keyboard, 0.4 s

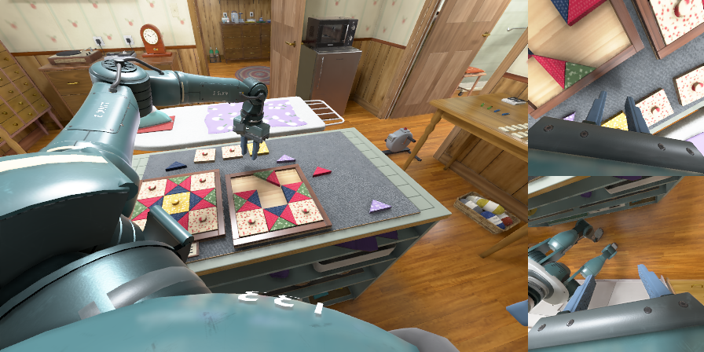R 358 295 73, -22 97 -6, 93 23 29, 75. L -51 405 548, -11 99 -3, -84 -8 54, 33. Base. Head 38 43. Camera 470, 0 68 73, 100 0 0

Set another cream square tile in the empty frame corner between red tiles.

L> a55 f1 w59 k1 e33 l4
